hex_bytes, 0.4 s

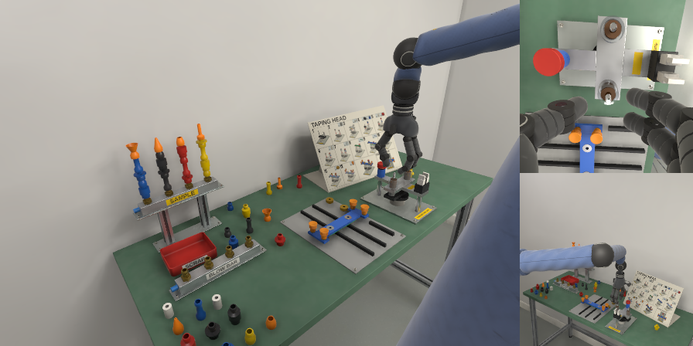R 432 466 948, 0 100 0, 59 0 -81, 41, tips 0 -33 176, 15 31 178, -15 31 178. Base. Camera 1495, -3 44 90, 100 7 0

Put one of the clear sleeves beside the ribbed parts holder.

8077FEA52800800800BA1800800800800800800800800800800800800
